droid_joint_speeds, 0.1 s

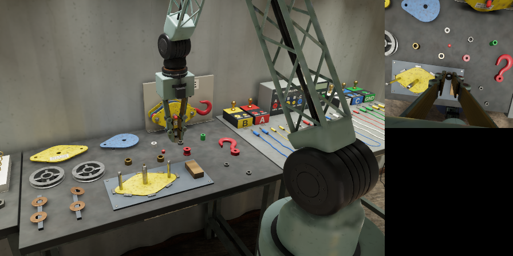R joints 80 29 122 -2 28 11, 129 -617 145, -1 -2 -100, -100 0 1, 21. Torso joints 147. Camera 520 376 694, -38 -82 -44, -91 42 1

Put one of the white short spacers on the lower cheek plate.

[-0.29, -0.12, 0.31, 0.00, -0.19, 0.29, 0.94, 0.000]
